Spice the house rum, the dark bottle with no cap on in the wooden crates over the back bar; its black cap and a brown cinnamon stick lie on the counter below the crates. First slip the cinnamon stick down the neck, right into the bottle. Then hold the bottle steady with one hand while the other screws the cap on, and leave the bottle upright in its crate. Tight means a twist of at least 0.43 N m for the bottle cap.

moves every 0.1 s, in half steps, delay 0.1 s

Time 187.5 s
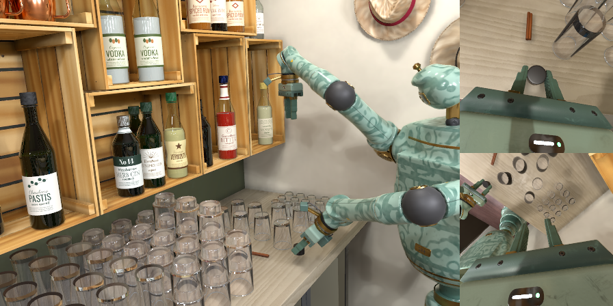C512 R550555622500600499470501595034e581531565 L543647550446573541560500580033e603584466

R447596431499522496500e480582452 L500420405499478496500
R447596431499522498500e483584457 L498414408499476498500
R447596429499522498500e488588460 L498406414499472498500
R447596429499524498500e493584467 L498400418500470500500
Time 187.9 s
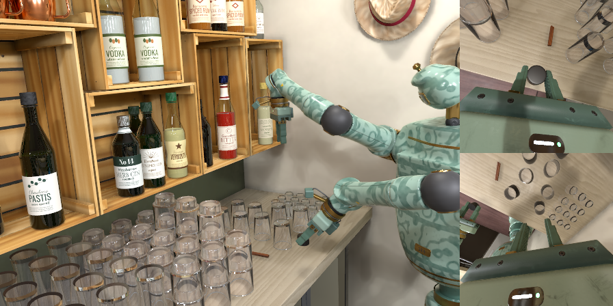C512 R539575608503600499486502599034e576548555 L543630532442574532548500588033e608571452

R445596432499524498500e494586475 L497396423500470500500
R445596432499522498500e497582480 L498396427498470501500
R445596432499522498500e496580489 L497392429498470501500
R445596432499522498500e495580497 L497392429498470501500
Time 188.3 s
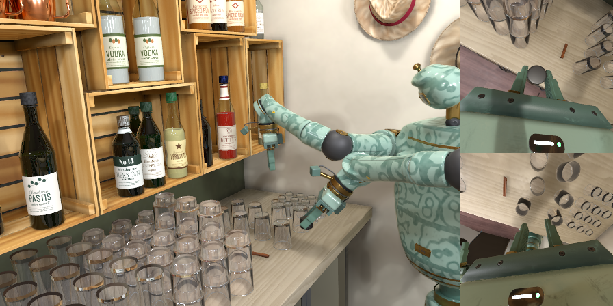C512 R528595593505600498503502600034e575566549 L543610516436574520529500596033e615557444

R445598432499522498500e494582506 L499392429500470500500
R443596431499522498500e496576512 L498392427501470502500
R445598432497524499500 L498394427501470502500
R449602437499526498500 L501394428500470500500
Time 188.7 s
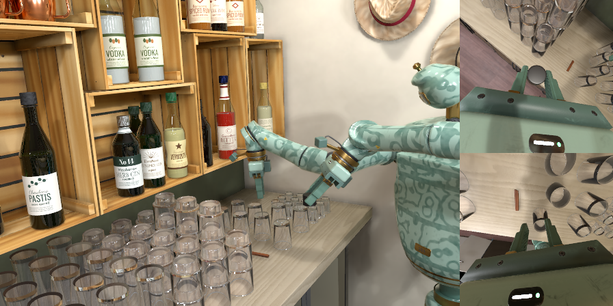C512 R516616579508600497519502598034e574583550 L543588501433574506508500600033e623544440

R457608447499526498500 L500394430498470501500
R470612462499528498500e495586554 L501402434498472501500
R483610474499528498500e501568546 L501412441498474501500
R491586486499524498500e502546531 L502430455501480502500
